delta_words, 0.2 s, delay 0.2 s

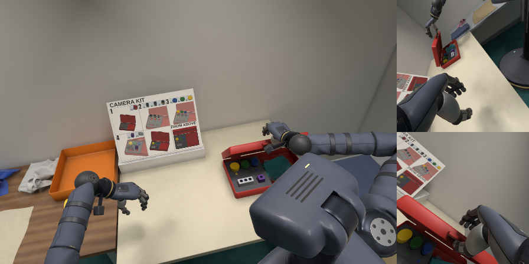R 245 735 803, -11 89 45, -23 -46 86, 39, tips 15 18 124, 21 72 126, 4 72 125, -12 73 121, -28 75 110. L -287 804 531, 0 100 0, -93 0 -37, 41, tips 15 -19 124, 21 -75 125, 4 -75 125, -13 -74 122, -27 -77 110. Base. Camera 977, -4 64 76, 100 7 0

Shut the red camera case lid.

R right 1 down 14 near 17 tipaway 2 ccw 5 tipleft 1 open 12t500494499i500507500m500505500r500506500l500505500 L right 0 open 1t500500500i500500500m500499500r500500500l500500500 B500500500
